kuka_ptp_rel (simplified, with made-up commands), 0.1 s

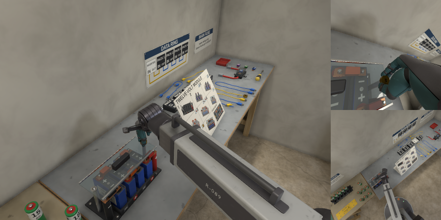R joints 20 90 46 -13 -56 23, 639 -238 151, 0 0 -100, 78 -62 0, 19, tips 16 29 121, 24 59 122, 6 65 123, -8 29 70, -16 30 60. Torso joints 698. Base. Camera 177 283 762, 46 -70 -55, -83 -55 0

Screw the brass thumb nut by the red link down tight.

PTP_REL {A1 -0.99, A2 0.01, A3 4.5, A4 -3.57, A5 -2.39, A6 7.22}
GRIP(3.9)
SET_thumb({thumb_x -0.9, thumb_y -2.6, thumb_z 1.5})
SET_index({index_x 0.0, index_y 1.2, index_z 0.5})
SET_middle({middle_x -0.1, middle_y 1.7, middle_z 0.6})
SET_ring({ring_x 0.0, ring_y -0.3, ring_z -1.1})
SET_little({little_x -0.5, little_y 0.5, little_z -1.0})
